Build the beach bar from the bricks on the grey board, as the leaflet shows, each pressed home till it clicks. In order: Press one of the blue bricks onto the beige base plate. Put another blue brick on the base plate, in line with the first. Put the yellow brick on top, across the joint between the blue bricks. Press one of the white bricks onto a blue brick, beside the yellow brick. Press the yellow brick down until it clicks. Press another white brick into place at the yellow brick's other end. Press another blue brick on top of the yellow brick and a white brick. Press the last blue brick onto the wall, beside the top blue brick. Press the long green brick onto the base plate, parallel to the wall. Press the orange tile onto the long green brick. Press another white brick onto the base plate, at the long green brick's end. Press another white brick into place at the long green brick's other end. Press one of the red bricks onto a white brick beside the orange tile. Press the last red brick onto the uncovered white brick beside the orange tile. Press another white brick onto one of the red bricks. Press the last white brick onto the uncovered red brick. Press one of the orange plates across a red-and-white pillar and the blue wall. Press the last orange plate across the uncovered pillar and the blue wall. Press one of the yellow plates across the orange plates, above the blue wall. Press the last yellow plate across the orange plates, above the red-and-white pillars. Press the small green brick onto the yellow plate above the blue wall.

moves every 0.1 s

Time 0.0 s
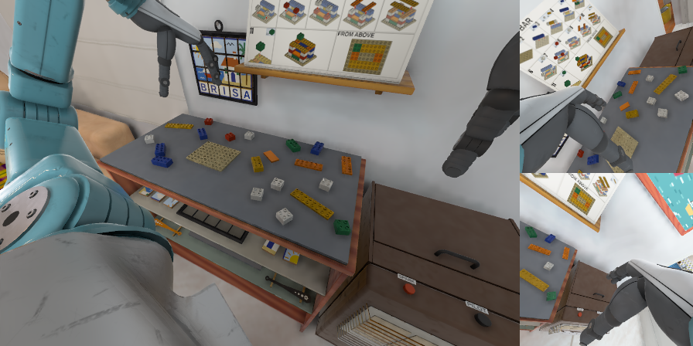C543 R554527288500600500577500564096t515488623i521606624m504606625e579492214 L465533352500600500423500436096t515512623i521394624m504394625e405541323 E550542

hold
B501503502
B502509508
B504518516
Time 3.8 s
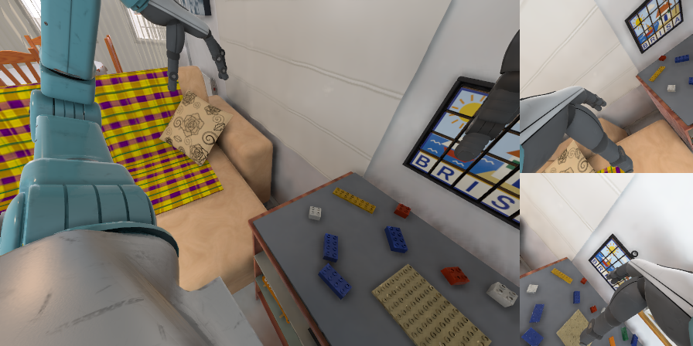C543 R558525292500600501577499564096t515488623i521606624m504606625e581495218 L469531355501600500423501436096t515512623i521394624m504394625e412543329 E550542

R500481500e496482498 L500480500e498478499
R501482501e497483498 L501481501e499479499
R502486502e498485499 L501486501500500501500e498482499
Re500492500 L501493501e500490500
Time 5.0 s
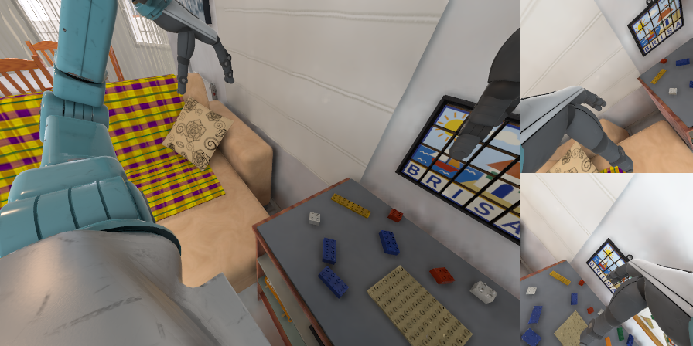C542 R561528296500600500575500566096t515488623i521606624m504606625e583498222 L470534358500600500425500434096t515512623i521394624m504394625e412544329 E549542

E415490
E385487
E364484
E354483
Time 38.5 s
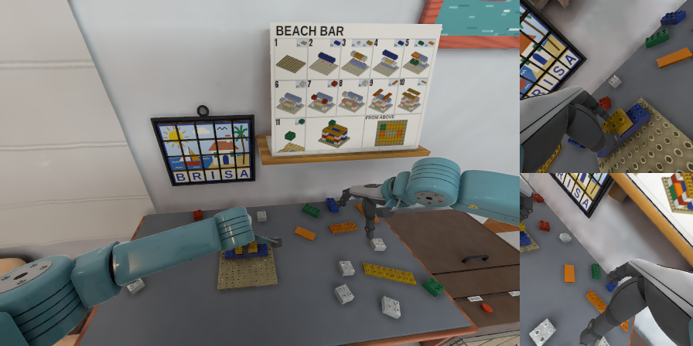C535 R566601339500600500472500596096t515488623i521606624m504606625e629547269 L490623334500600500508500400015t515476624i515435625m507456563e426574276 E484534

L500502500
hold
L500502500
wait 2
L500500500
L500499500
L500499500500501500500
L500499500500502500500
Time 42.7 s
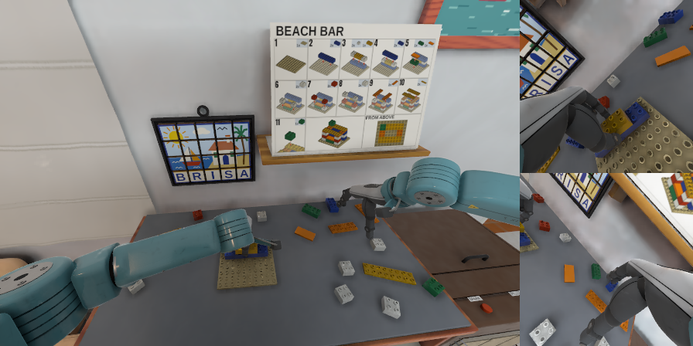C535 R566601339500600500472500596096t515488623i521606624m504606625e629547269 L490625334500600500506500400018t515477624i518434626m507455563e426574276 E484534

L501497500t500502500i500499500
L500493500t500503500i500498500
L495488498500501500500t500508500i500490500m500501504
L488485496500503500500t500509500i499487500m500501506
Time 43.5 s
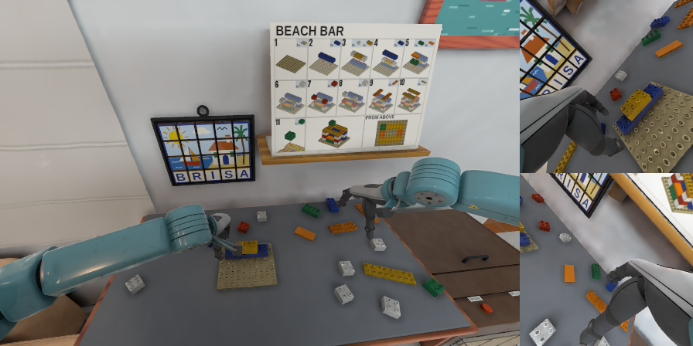C535 R566601339499600500472500596096t515488623i521606624m504606625e629547268 L475618330500600501491501400034t515487624i516420626m506456571e408570270 E484534

L439503480499518500500e441489460
L439504480499518500500e446489455
L439505480500518500500e453487453
L439506481500519500500
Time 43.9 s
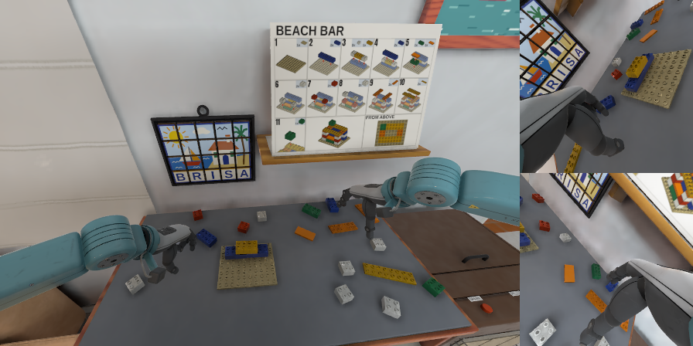C535 R566601339499600500472500596096t515488623i521606624m504606625e629547268 L447620320500600501462501407034t515487624i516420626m507456574e385565252 E484534

L439507481499519500500
L441509481499518500500
L448510484500515500500
L458510487500513500500
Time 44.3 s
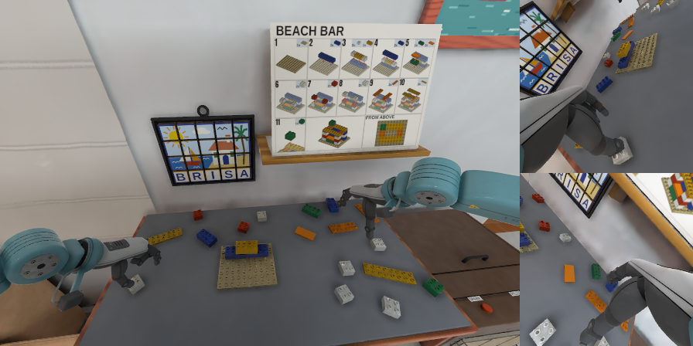C535 R566601339499600500472500596096t515488623i521606624m504606625e629547268 L424623313501600500442501419034t515487624i516420626m507456574e374561234 E484534

L473509491500509501500
L485507495500505501500
hold
L498501500
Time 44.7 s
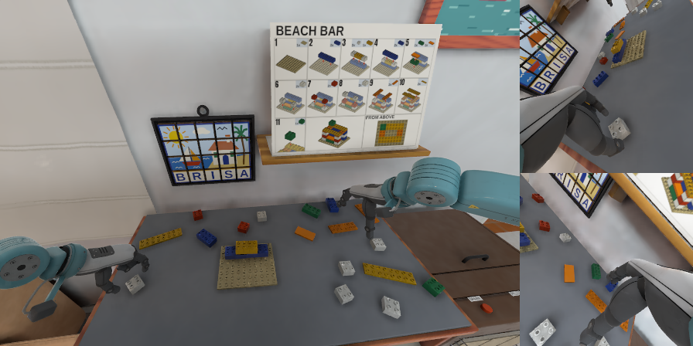C535 R566601339500600500472500596096t515488623i521606624m504606625e629547268 L418625311500600501436500423034t515487624i516420626m507456574e372561230 E484534

hold
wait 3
L501504500499501500500t500497500i500503500
L501509500t500495500i500505500
L501511500t500495500
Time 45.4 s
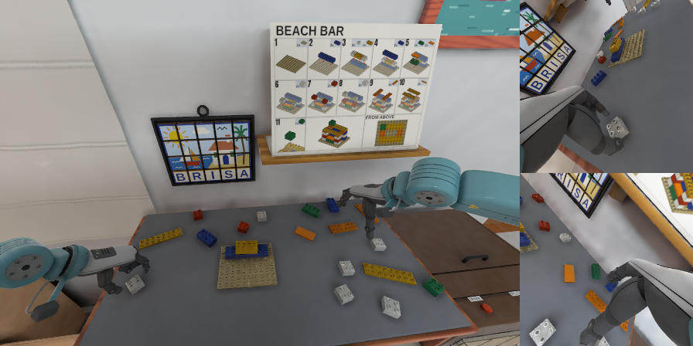C535 R566601339500600500472500596096t515488623i521606624m504606625e629547268 L418628311500600500436500423030t515484624i516423626m507456574e373561231 E484534

L500511500t500496500i500505500
L500508500t500496500i500505500
L500505500t500496500i500505500
L500502500t500496500i500505500
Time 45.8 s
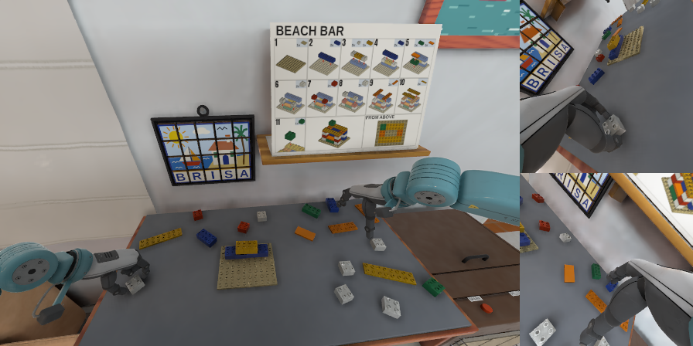C535 R566601339500600500472500596096t515488623i521606624m504606625e629547268 L418630311500600500436500423022t515479624i516429626m507456574e373563231 E484534

Lt499496500i499505500
Lt499496500i499505500
Lt500496500i500506500
Lt501500500i500502500
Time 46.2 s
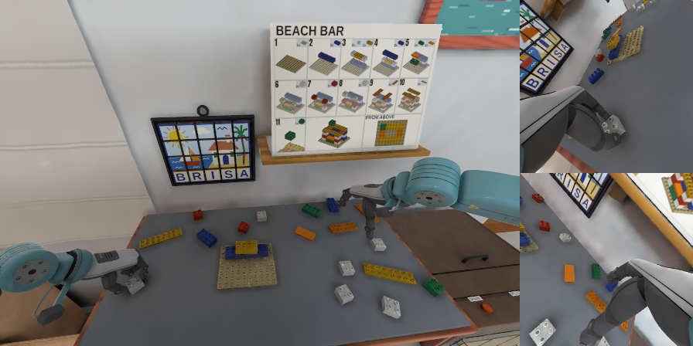C535 R566601339500600500472500596096t515488623i521606624m504606625e629547268 L418631311500600500436500423017t515477625i515433626m507456574e373563231 E484534

Lt501492498i501509497m500500499
L502497501500499500500t501484496i502516495m500500497
L507494502500498500500t501478494i503520493
L519489507501493500500m500500497e503495510
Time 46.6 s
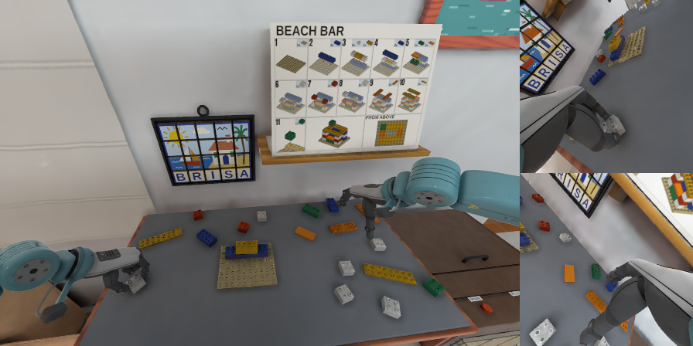C535 R566601339500600500472500596096t515488623i521606624m504606625e629547268 L420629312500600500438500422015t515475624i515435625m507456572e373563232 E484534

L532486512500488500500t502479494i504520493m500500497
L546486518500483500500m500500497
L556487522500479500500i503520493m500500497
L561486524500477500500
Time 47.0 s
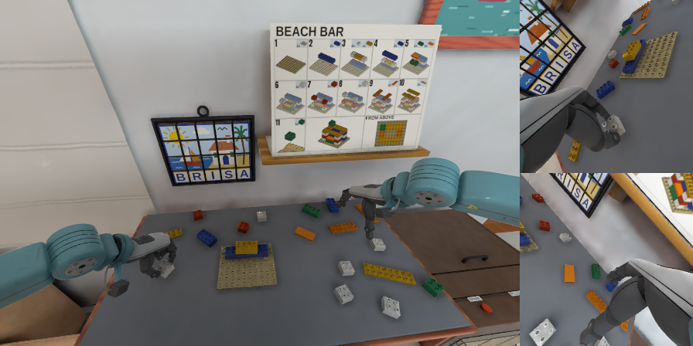C535 R566601339500600500473500596096t515488623i521606624m504606625e629547269 L440623319500600499459499409015t515475624i516435625m507456568e379564243 E484534

L562487523501476500500m500500497
L562487524501476500500e547510551
L561488523501477500500e554506550
L555492521501479500500m500500497e555505542
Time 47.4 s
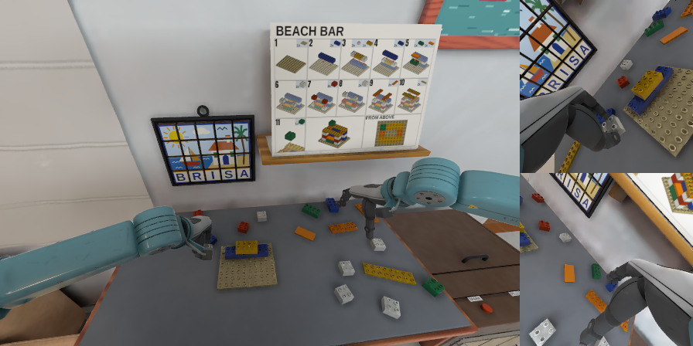C535 R566601339500600500473500596096t515488623i521606624m504606625e629547269 L466618329499600500491500400015t515475624i515435625m507456566e398568264 E484534

L547498517500482499500e551506531
L531506512500488499500
L517512506501494500500
L507513502
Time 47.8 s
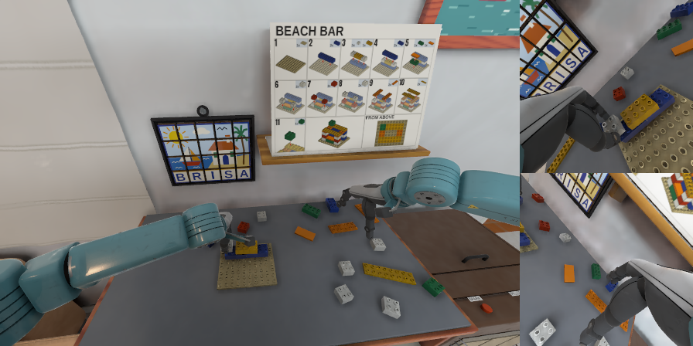C535 R566601339500600500472500596096t515488623i521606624m504606625e629547269 L477620333500600500506500400015t515475624i515435625m507456563e414571273 E484534

L502509501500499500500
L500505500
hold
hold
L500500500
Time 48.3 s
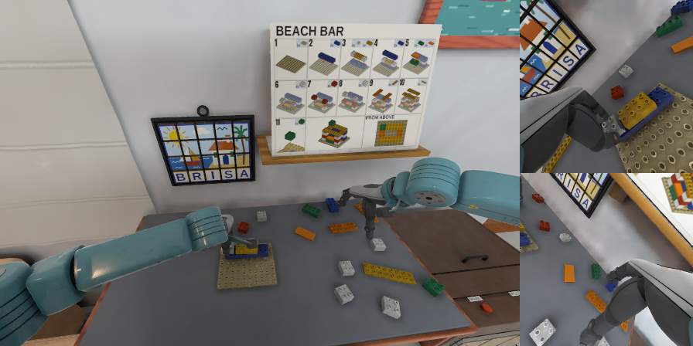C535 R566601339500600500472500596096t515488623i521606624m504606625e629547269 L478623333500600500507500400015t515475624i515435625m507456563e415572273 E484534

hold
L501499500
L503499500
L504499499
L503500499
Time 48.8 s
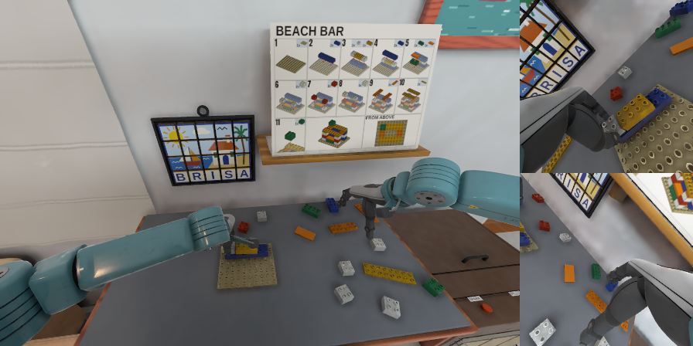C535 R566601339500600500472500596096t515488623i521606624m504606625e629547269 L479623333500600500507500400015t515475624i515435625m507456563e415572273 E484534

hold
hold
L500501500
L500502500
L500503500
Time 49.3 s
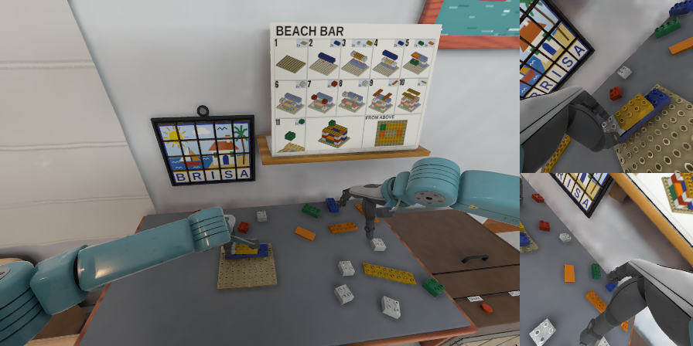C535 R566601339500600500472500596096t515488623i521606624m504606625e629547269 L479623333500600500507500400015t515475624i515435625m507456563e416573273 E484534

hold
hold
hold
hold
L500499500
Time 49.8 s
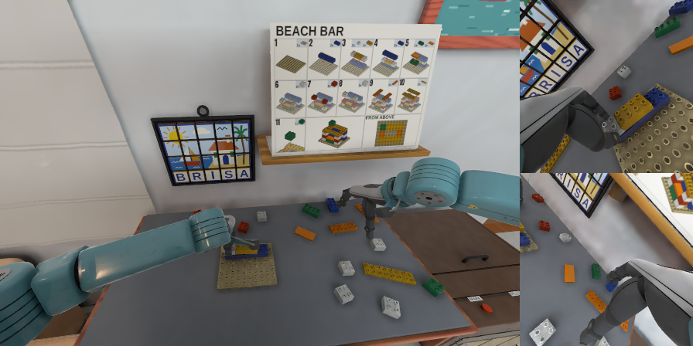C535 R566601339500600500472500596096t515488623i521606624m504606625e629547269 L479624333500600500507500400015t515475624i515435625m507456563e416573273 E484534

L500498500
L500498501
L500499502500501500500
L500501501
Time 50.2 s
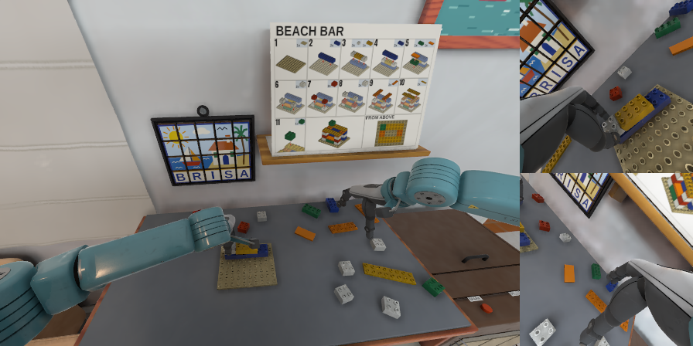C535 R566601339500600500472500596096t515488623i521606624m504606625e629547269 L479623334500600500507500400015t515475624i515435625m507456563e416573273 E484534

L500502500
L500503500
hold
L500502500
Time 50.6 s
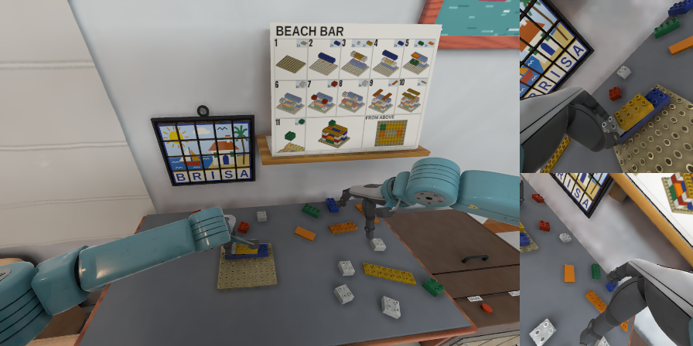C535 R566601339500600500472500596096t515488623i521606624m504606625e629547269 L479624334500600500506500400015t515475624i515435625m507456563e416573273 E484534

hold
hold
L500505500t502477493i504523492m500499499
L500508500t502475492i504524491
L500511500t502474492
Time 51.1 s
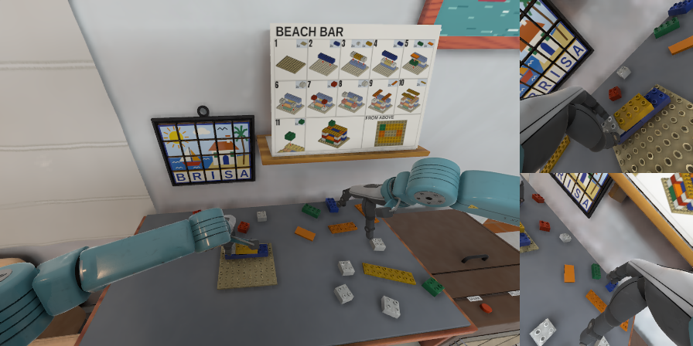C535 R566601339500600500472500596096t515488623i521606624m504606625e629547269 L479624334500600500506500400015t515475624i515435625m507455562e416573273 E484534

L500513500i504525491
Lt503475492
hold
L499509499
L499506499
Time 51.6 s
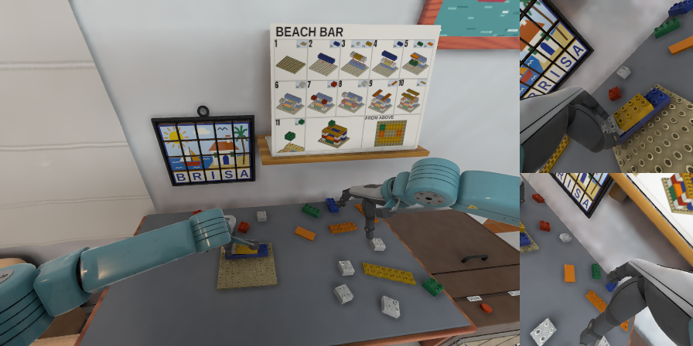C535 R566601339500600500472500596096t515488623i521606624m504606625e629547269 L479624334500600500506500400015t514475624i515435625m507455562e416574273 E484534

hold
L500506499
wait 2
L500502500t503476493i504523491
L500499500
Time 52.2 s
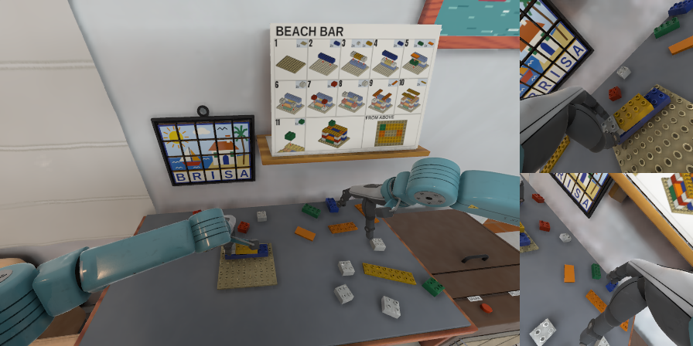C535 R566601339500600500472500596096t515488623i521606624m504606625e629547269 L479624334500600500506500400015t514475624i515435625m507455562e416573273 E484534

L500498500t503478494i504522493
L500498499i504521493
Lt502478494
Lt502479494
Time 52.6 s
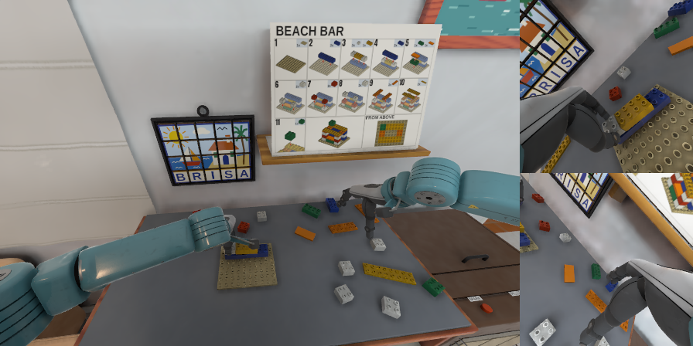C535 R566601339500600500472500596096t515488623i521606624m504606625e629547269 L479623333500600500506500400016t515475624i516435625m507455562e416573273 E484534

hold
hold
L499500500500497500500
L499501500500494500500
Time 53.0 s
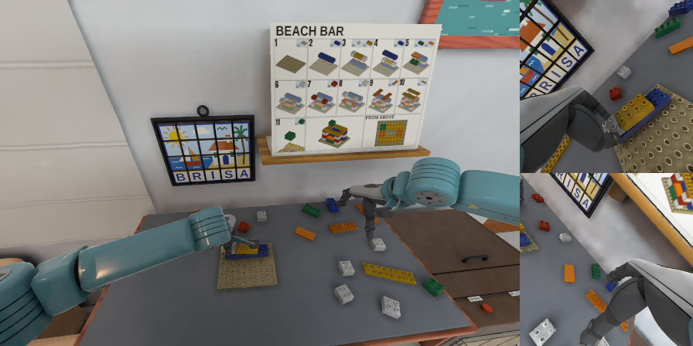C535 R566601339500600500472500596096t515488623i521606624m504606625e629547269 L479623334500600500508500400016t515475624i517435625m507455562e416573273 E484534

L499502500500495500500
hold
L500502501
hold
L500503500
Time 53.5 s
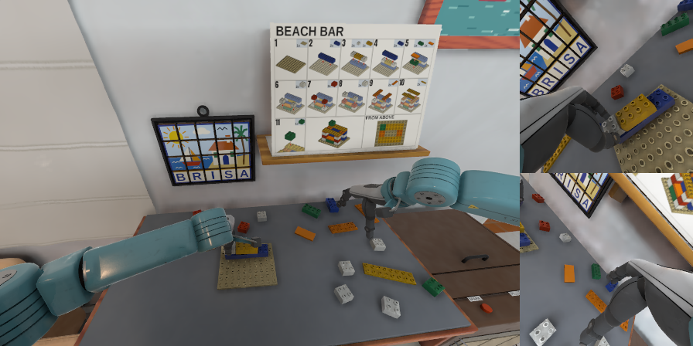C535 R566601339500600500472500596096t515488623i521606624m504606625e629547269 L478624334500600500512500401016t515475624i517435625m507455562e417574273 E484534

hold
hold
L500500500e500496501
L500498500
L501498500500502500500
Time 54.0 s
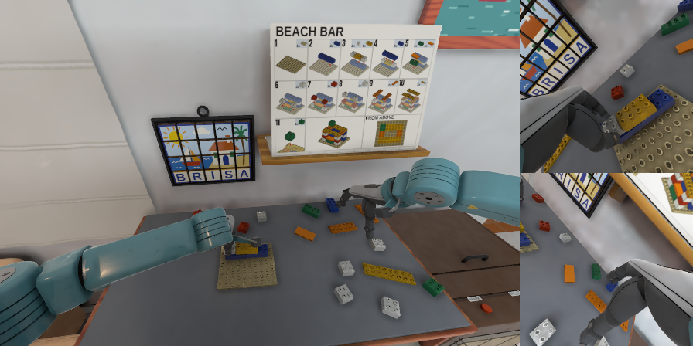C535 R566601339500600500472500596096t515488623i521606624m504606625e629547269 L478624334500600500512500401016t515475624i517435625m507455562e417573273 E484534

L501499499500503500500
L501501499
L500502500
L500503500t503479495i502520493
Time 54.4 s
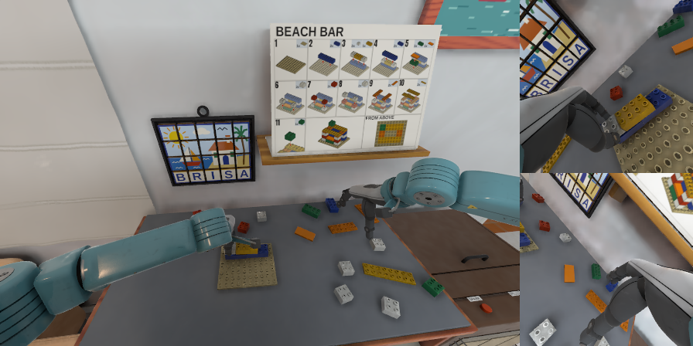C535 R566601339500600500472500596096t515488623i521606624m504606625e629547269 L479624334500600500509500400016t515475624i517435625m507455562e417573273 E484534

L500502500
L500502500
hold
hold
L500505500t503475492i503524491
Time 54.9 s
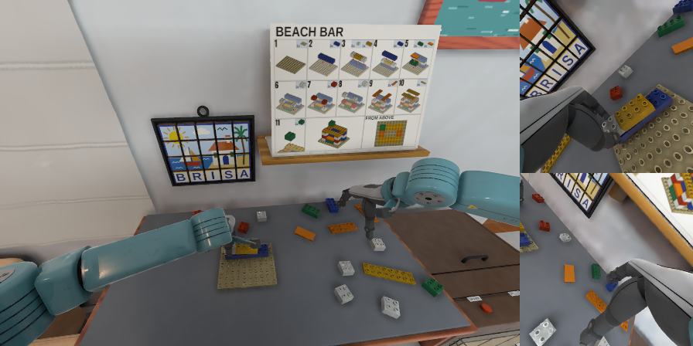C535 R566601339500600500472500596096t515488623i521606624m504606625e629547269 L479624334500600500509500400016t515475624i516435625m507455562e417573273 E484534

L500508500t504474492
L500511499
L499513499
Lt503474492i505525491
